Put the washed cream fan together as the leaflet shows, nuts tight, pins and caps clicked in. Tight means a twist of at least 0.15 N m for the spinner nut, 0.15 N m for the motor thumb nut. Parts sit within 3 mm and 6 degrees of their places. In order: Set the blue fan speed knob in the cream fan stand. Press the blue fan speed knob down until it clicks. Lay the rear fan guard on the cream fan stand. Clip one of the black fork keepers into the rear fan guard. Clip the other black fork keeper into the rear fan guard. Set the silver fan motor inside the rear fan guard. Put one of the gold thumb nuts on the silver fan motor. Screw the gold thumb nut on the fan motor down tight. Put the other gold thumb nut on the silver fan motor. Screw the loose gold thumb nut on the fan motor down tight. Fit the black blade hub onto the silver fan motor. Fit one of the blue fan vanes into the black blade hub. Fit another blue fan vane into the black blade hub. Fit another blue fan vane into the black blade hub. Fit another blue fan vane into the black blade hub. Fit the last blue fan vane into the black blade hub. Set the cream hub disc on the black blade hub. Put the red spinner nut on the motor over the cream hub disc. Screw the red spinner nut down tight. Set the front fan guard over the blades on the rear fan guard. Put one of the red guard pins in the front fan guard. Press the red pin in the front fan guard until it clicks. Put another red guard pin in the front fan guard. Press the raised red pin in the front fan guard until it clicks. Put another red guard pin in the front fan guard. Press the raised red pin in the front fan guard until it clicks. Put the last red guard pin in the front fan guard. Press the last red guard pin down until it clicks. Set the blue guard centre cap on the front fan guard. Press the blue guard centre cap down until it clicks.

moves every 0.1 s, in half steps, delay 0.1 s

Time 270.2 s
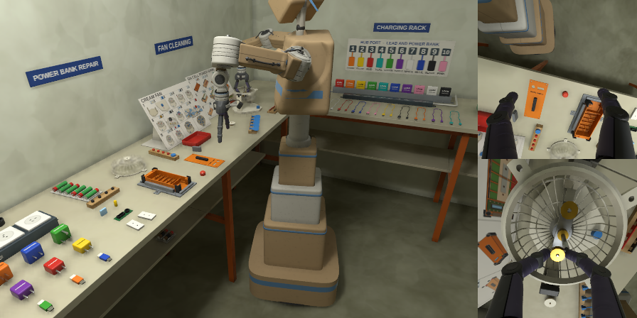C527 R497656794500600500598500479021t500481647i500519647e539566765 L477636577500600500481500402126t500575646i500426647e487545529

Rt500511496i500486495
Rt500521491i500472487
Rt500528486i500463479
hold
Rt500524488i500466482
Rt500523488i500468482
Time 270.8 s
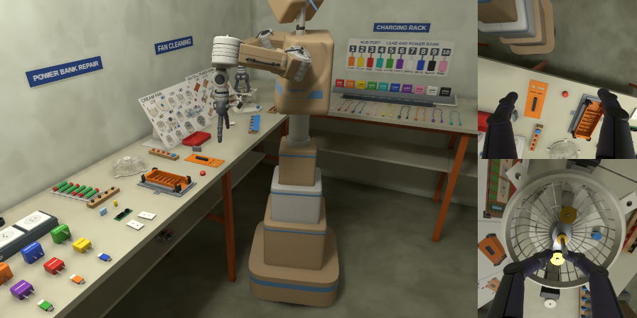C527 R497656794500600500598500479011t500486645i500515645e539566765 L477636578500600500481500402126t500575646i500426647e487545529

Rt500523488i500466480
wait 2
R503496495500508500500
R503496495500516500500
R503496495500518500500
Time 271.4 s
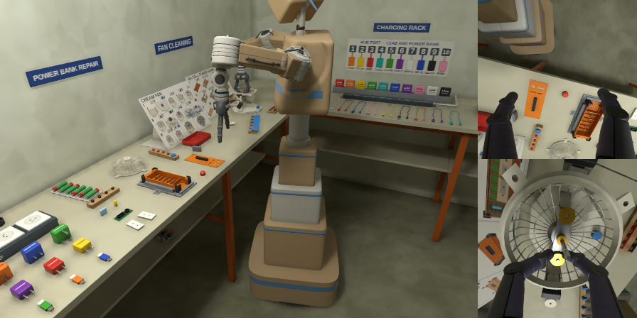C527 R497656794500600500597500477011t500487644i500514645e539566765 L477636578500600500481500402126t500575646i500426647e487545529

R503498495500518500500
R503498495500520500500
R501498494500518500500
R500498496500512500500
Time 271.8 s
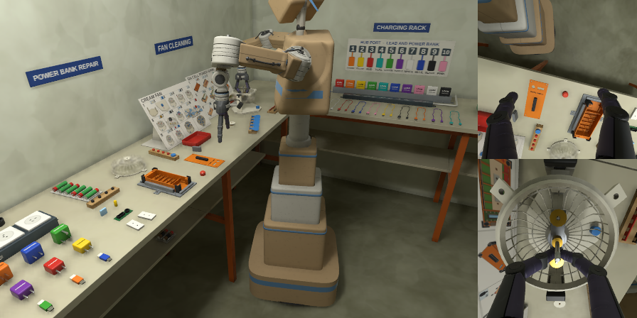C527 R498657794500600500593500464006t500489644i500512644e539567765 L477636577500600500481500402126t500575646i500426647e487545529

hold
hold
R502496497500500500500
hold
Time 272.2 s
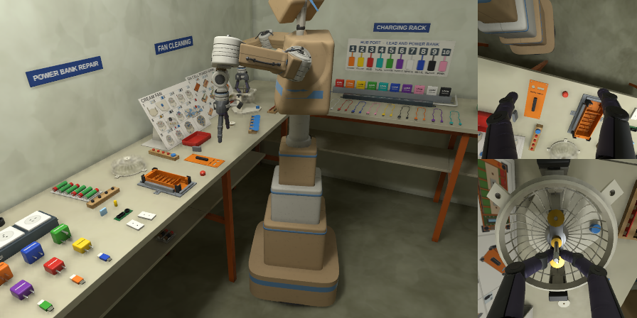C527 R498657794500600500592500460006t500489644i500512645e539567765 L477636577500600500481500402126t500575646i500426647e487545529

hold
hold
R502496497500500500500
hold
hold
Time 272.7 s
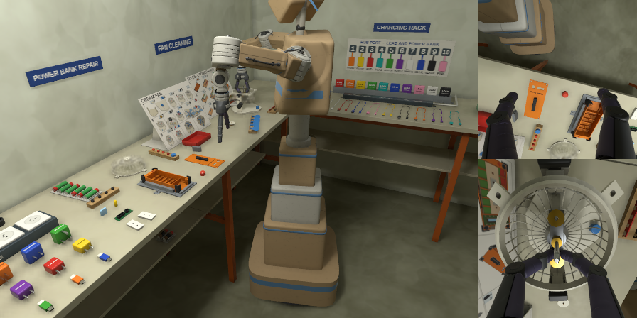C527 R498657794501600500592499461006t500489644i500512645e538567764 L477636578500600500481500402126t500575646i500426647e487545529

hold
Rt500521489
Rt500518491i500473485
R501496494502502501500t500505497i500488494
R501496494502500501500t500492501i500505500
Rt500488502i500511502
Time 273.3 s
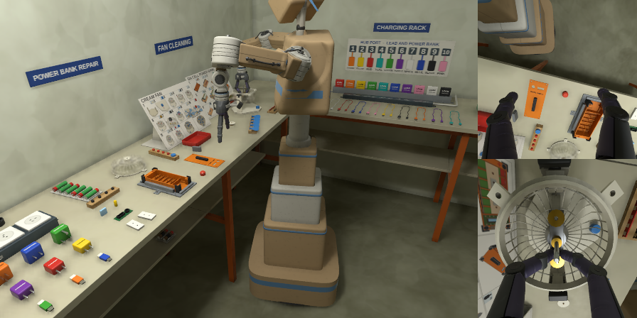C527 R498656794501600500592500461007t500488644i500512645e539567764 L477636578500600500481500402126t500575646i500426647e487545529

R501496494500496500500t500486502i500514502
R502494497t500490502i500511502
R504488498502496501500t500497501i500504501
R504480498502496501500t500501500
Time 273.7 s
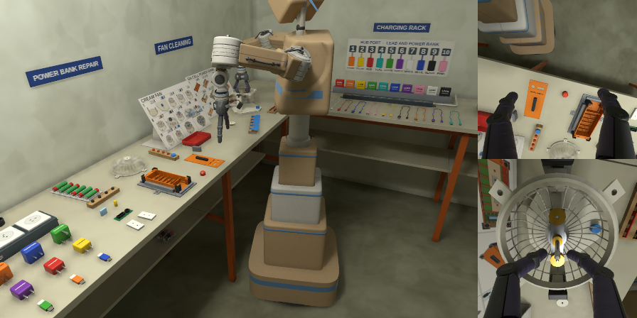C527 R497656794501600500593499463031t500475646i500523646e539567765 L477636577500600500481500402126t500575646i500426647e487545529

R504474498500496500500i500499500
R503474495500496500500
R503484495i500499500
R502492497500498500500
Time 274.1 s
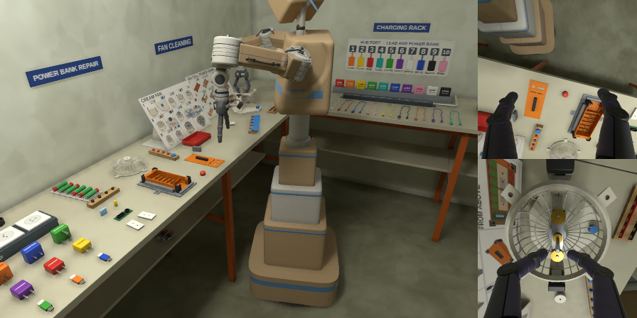C527 R497652794500600501594500466031t500476646i500524647e540564765 L477636578500600500481500402126t500575646i500426647e487545529

R504496498
hold
hold
R495470485499516502500t500494500i500506500
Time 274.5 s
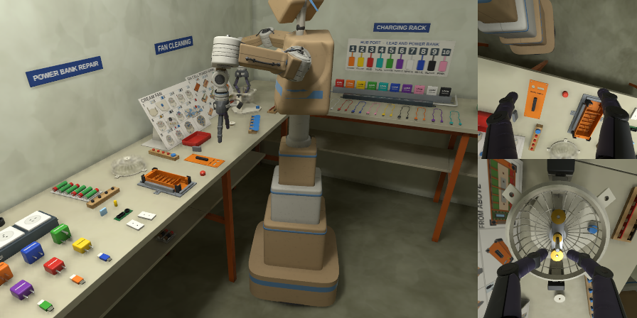C527 R497652794500600500594500466030t500476646i500523647e540564765 L477636577500600500481500402126t500575646i500426647e487545529

R487448471497532501500t500485500i500515500
R479438457497550501500e491468492
R471444446497562501500e489466491
R469464442496568502500e489474491
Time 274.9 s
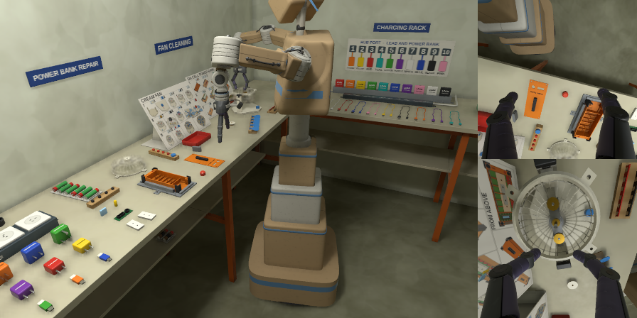C527 R493643788499600499582500443055t500463646i500535647e540560765 L477636577500600500481500402126t500575646i500426647e487545529

R467486441495570504500e489486491
R468504444495570504500e484500491
R470512445497568505500e484504491
R479520457498550503500e487512495
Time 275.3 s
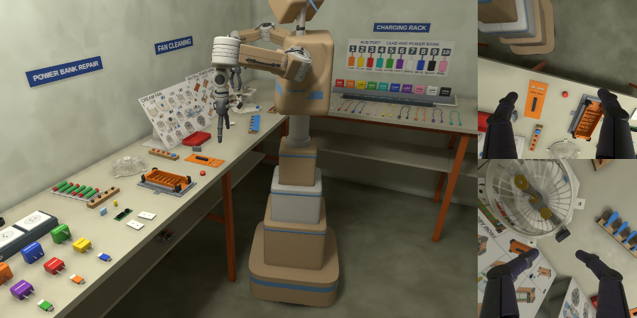C527 R487640778496600498550500413060t500462646i500538647e539556764 L477636577500600500481500402126t500575646i500426647e487546529

R488526472499532502500e485516494
R495518485499516502500e490512497
hold
hold
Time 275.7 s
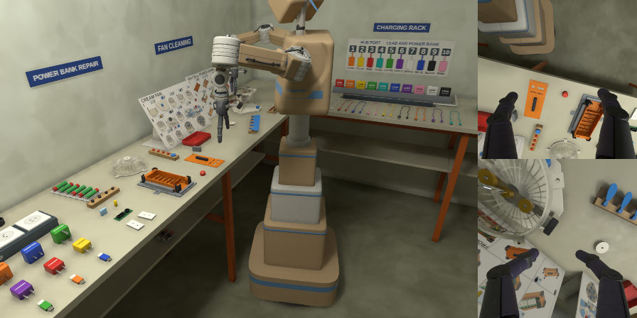C527 R483645772494600499526500403060t500462646i500538647e538559764 L477636577500600500481500402126t500575646i500426647e487545529

hold
B500503502
B499511507
B498522515
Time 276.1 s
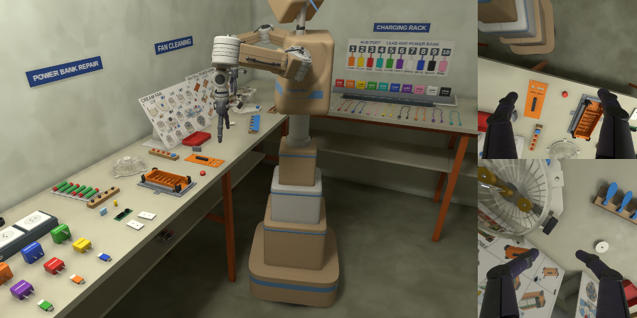C527 R482646771494600498526500403060t500462646i500538647e538559763 L477636577500600500482500402126t500575646i500426647e487545529

B497533524
R502492489 B496543531
B495554537
B494560542
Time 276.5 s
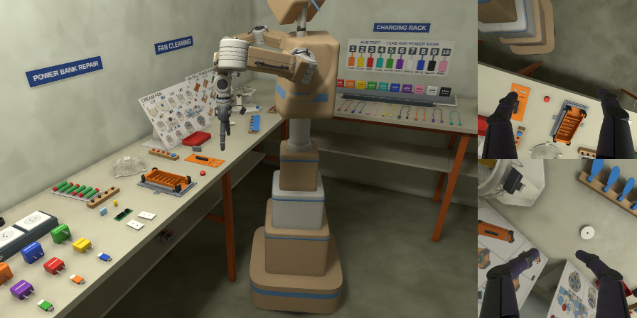C527 R473646753494600498532500405060t500461646i500538647e528558748 L479636559500600500488500401126t500575646i500426647e493546510

B493564545
B493568548
B493568548
B493566547
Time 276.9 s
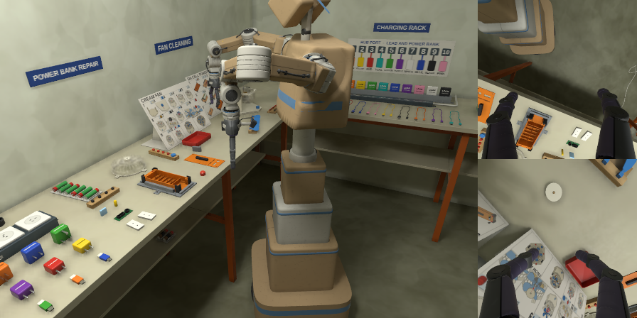C527 R455645708494600497545500411060t500461646i500538647e512559716 L489636516500600500502500400126t500575646i500426647e508545476

B493562543
B494556539
B495549535
B497537527
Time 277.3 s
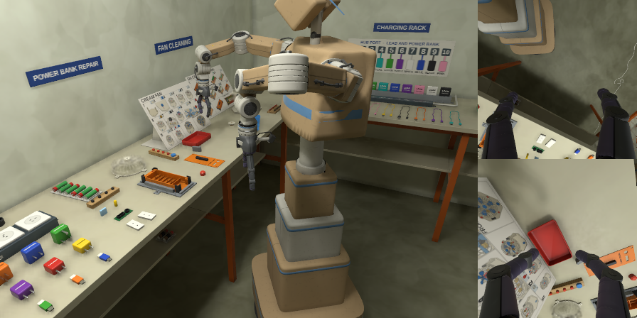C527 R446645673495600497555500416060t500461646i500538647e500559683 L501636486500600500513500401126t500575646i500426647e526545444

B498527519
B499515510
hold
B503501502
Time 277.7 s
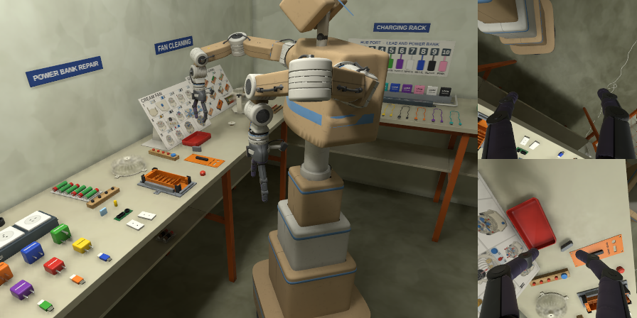C527 R442645653495600497560500420060t500461646i500538647e496559666 L508636470500600500519500402126t500575646i500426647e536545430

B506499504
B509499506
B513500509
B516500511
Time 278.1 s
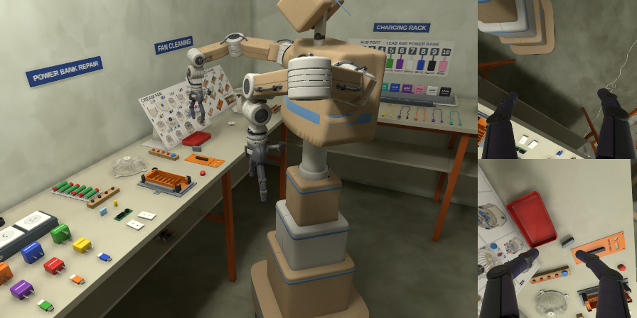C527 R439646652495600496561500420060t500461646i500538647e493559665 L507636470500600500520500402126t500575646i500426647e535545429

B519500513
B522500515
B525501518
B528501520
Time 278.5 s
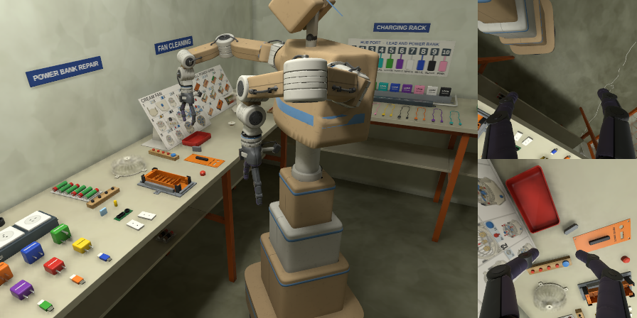C527 R426645644495600496564500423060t500461646i500538647e481559660 L502636465500600500524500403126t500575646i500426647e533545426

B531501522
B534501524
B535501525
B537501526
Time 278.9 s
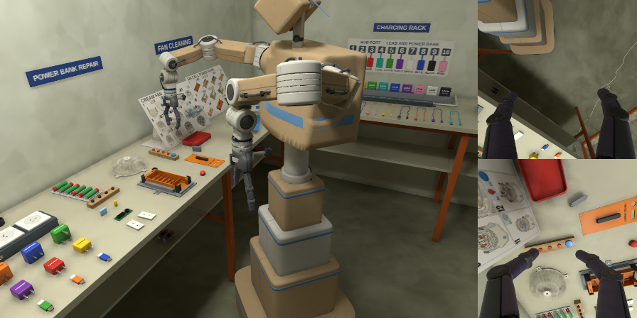C527 R408646631495600496569500427060t500461646i500538647e462559651 L495636457500600500531500405126t500575646i500426647e528545421

B540502528
B542502530
B544502531
B545502532
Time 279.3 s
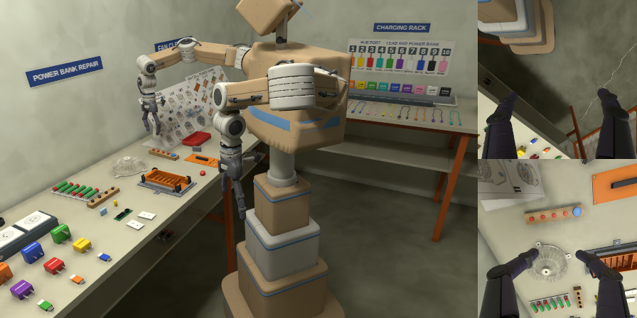C527 R389645616496600495574500432060t500461646i500538647e439559638 L489636449500600500537500407126t500575646i500426647e524545414

B546502533
B546502533
B547502533
B548502534
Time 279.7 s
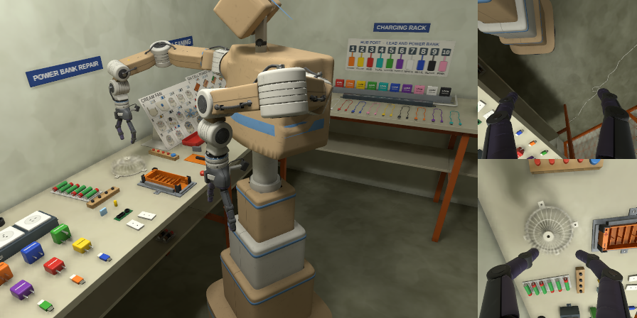C527 R363646591496600495580500441060t500461646i500538647e414559621 L480636435500600500547500412126t500575646i500426647e519545405

B549502535
B548502534
B549502535
B548502534
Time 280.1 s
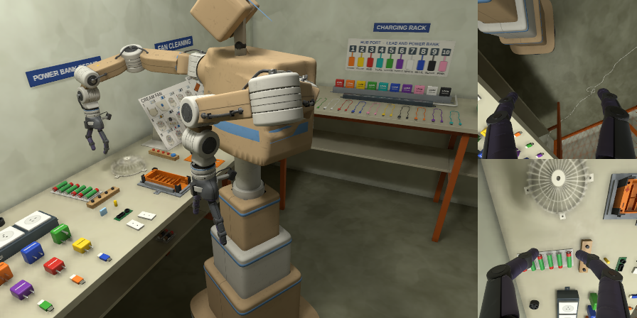C527 R341646565497600495586500449060t500461646i500538647e389559600 L472636421500600500555500417126t500575646i500426647e514545395

B547502533
B546502533
B545502532
B545502532
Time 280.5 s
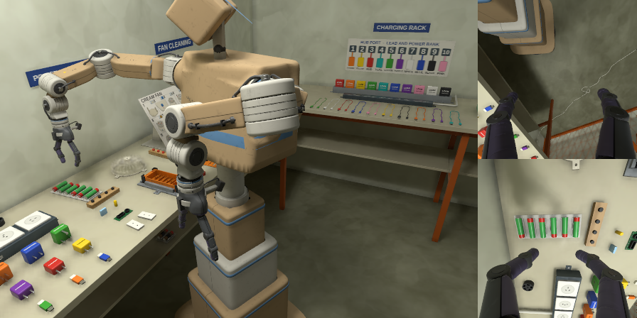C527 R322646538497600494590500457060t500461646i500538647e366559577 L467636407500600500563500423126t500575646i500426647e511545386

B543502530
B540502528
B539502528
B536502526
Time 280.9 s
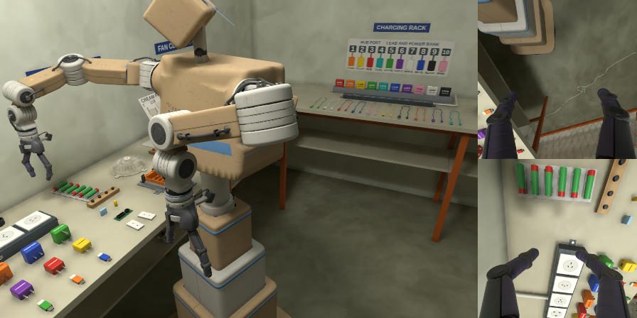C527 R307646511498600494594500465060t500461646i500538647e348559554 L463636394500600500570500428126t500575646i500426647e509545376

B534501524
B533501523
B529501521
B527501519
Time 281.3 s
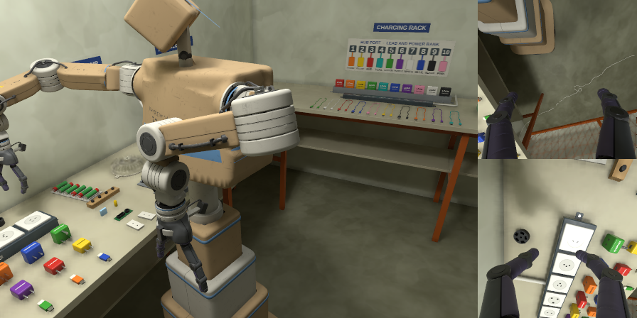C527 R297646490498600494596500472060t500461646i500538647e334559535 L461636384500600500574500433126t500575646i500426647e508545369

B523501517
B520500515
B518500512
B514500510
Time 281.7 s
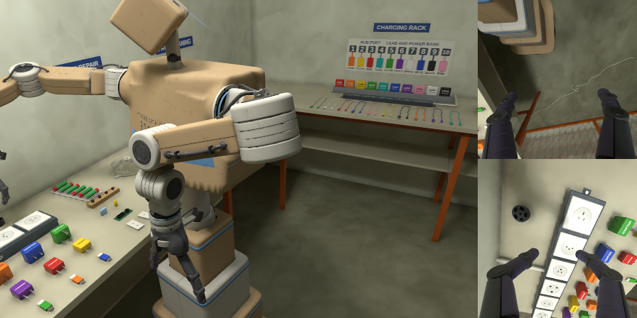C527 R291645474498600494597500477060t500461646i500538647e326559521 L460636377500600500578500437126t500575646i500426647e507545363

B511501508
B508500506
B504500503
hold
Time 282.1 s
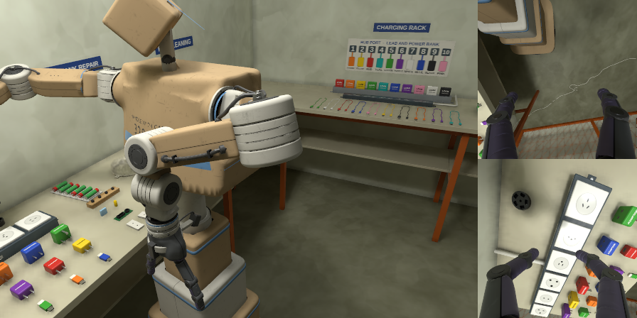C527 R289645468498600494598500479060t500461646i500538647e322559513 L459636373500600500579500439126t500575646i500426647e507545361

hold
hold
hold
R493506512498516500500
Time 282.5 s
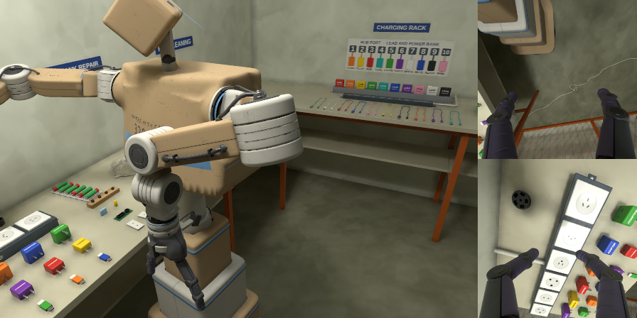C527 R289645468498600494598500479060t500461646i500538647e321559513 L459636373500600500579500439126t500575646i500426647e507545361

R484516527498536502500
R476528543496554502500
R471534550496566502500
R467536554496570504500
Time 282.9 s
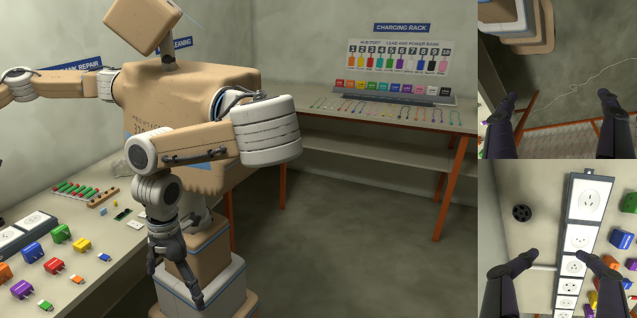C527 R286649472497600493591500458060t500461646i500538647e321561516 L459636373500600500579500439126t500575646i500426647e507545361

R467538554496572504500
R467538556496574506500
R467536554498572506500
R467538554498572506500
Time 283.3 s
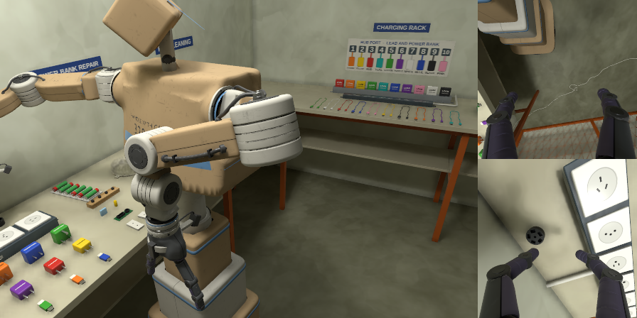C527 R277659485490599494552500414060t500461646i500538647e321567522 L459636373500600500579500439126t500575646i500426647e507545361

R469534548498568506500
R476526541500556504500
R482518529500540504500
R493508516500522504500
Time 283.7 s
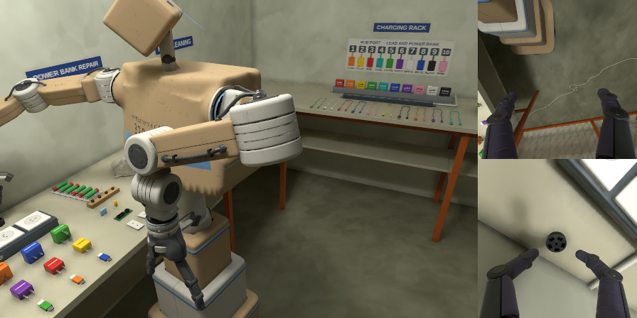C527 R270666495486599499510500400060t500461646i500538647e322573523 L459636373500600500579500439126t500575646i500426647e507545361

hold
hold
hold
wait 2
R502496498
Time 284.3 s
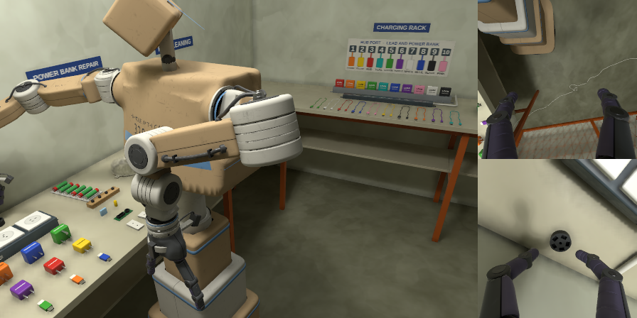C527 R270667496484599500503500400060t500461646i500538647e322574523 L459636373500600500579500439126t500575646i500426647e507545361

hold
hold
hold
R498514496
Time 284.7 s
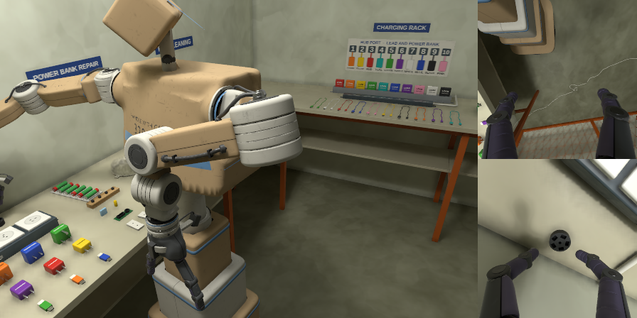C527 R269667496484599500503500400060t500461646i500538647e322574523 L459636373500600500579500439126t500575646i500426647e507545361

R494532494
R494544492
R496546494
R500542498
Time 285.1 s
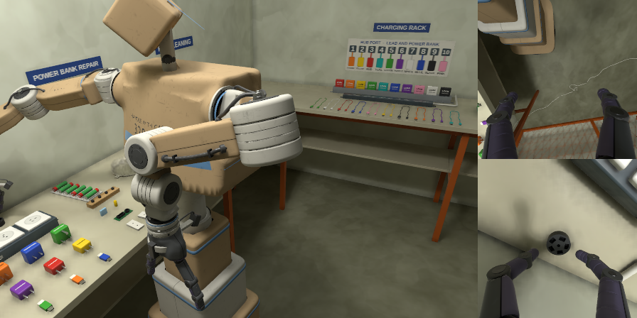C527 R268672495484599500503500400060t500461646i500538647e322578517 L459636373500600500579500439126t500575646i500426647e507545361

R502532500
R504516500
hold
R504496502500500500500
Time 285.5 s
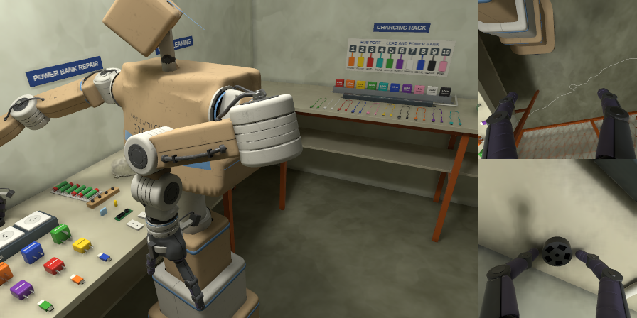C527 R267681494484599500503500400060t500461646i500538647e323584512 L459636373500600500579500439126t500575646i500426647e507545361

R504496502t500506500i500494500
Rt500502500i500496500
Rt500510499i500486498
Rt500505500i500495500
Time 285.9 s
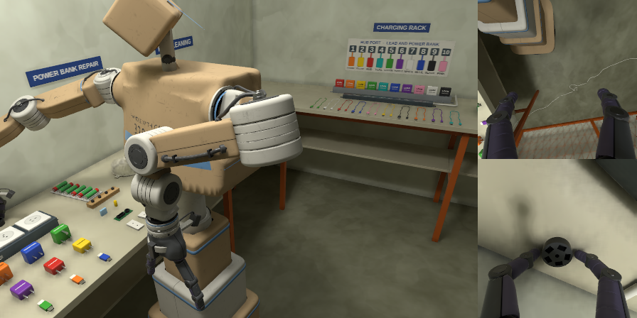C527 R267681494485599500503500400055t500464646i500536647e324584511 L459636373500600500579500439126t500575646i500426647e507545361

Ri500495500
Rt500503500i500495500
Rt500511497i500481495
Rt500520494i500470489
Rt500522493i500469488
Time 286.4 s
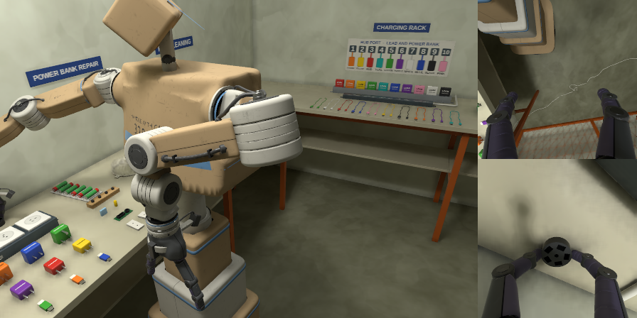C527 R267681494485599500503500400042t500469646i500528646e324584511 L459636373500600500579500439126t500575646i500426647e507545361

Rt500523493i500468488
hold
Ri500469488
Rt500521493
Rt500521494i500470489
R506492500
R506480500t500520494i500471490
R504466500
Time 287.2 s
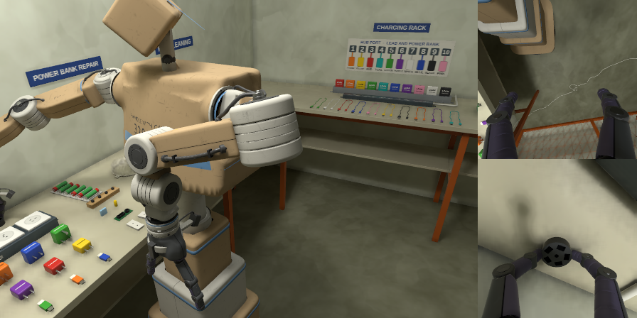C527 R267681494485599500503500400040t500470646i500527646e323584511 L459636373500600500579500439126t500575646i500426647e507545361

R504460502i500472490
R506462502t500519494
R506474500
hold
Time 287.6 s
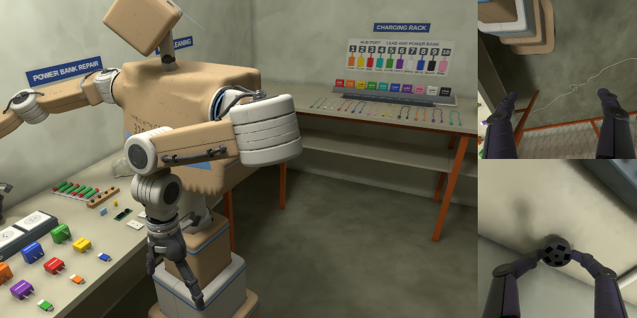C527 R267675494484599500503500400040t500470646i500528646e322579516 L459636373500600500579500439126t500575646i500426647e507545361

hold
hold
R517476487500496500500e498478506
R530454472500492500500
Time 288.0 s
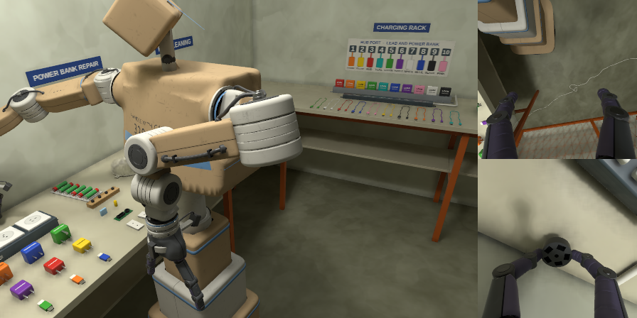C527 R267673494485599500503500400040t500470646i500528646e322579516 L459636373500600500579500439126t500575646i500426647e507545361

R544430458500488500500
R555416449500484500500
R560406439500482500500
R559408441500484498500
